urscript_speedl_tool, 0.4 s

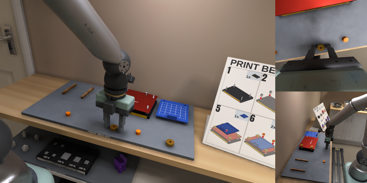R -44 384 469, -1 100 0, 92 1 -39, 41. Camera 1261, 4 46 88, 100 -9 0

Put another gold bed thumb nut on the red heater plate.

speedl(in_tool([0.000, 0.000, 0.000, 0.00, 0.00, 0.00]), a=5)
rq_move(252)
